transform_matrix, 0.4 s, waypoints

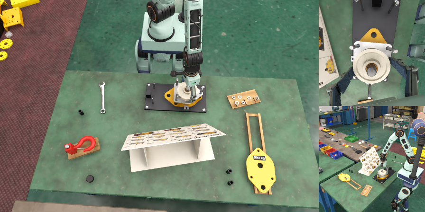R 327 159 85, 0 1 -100, -94 -34 0, 119. Base. Camera 918 64 1096, -44 -5 -90, -6 100 -2
matrix: 0.342 -0.940 -0.004 0.327 -0.940 -0.342 0.011 0.159 -0.011 0.000 -1.000 0.085; gripper: 0.119
base: 0.000 0.000 0.000

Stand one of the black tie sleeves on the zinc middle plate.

matrix: 0.342 -0.940 -0.004 0.328 -0.940 -0.342 0.011 0.158 -0.012 0.000 -1.000 0.125
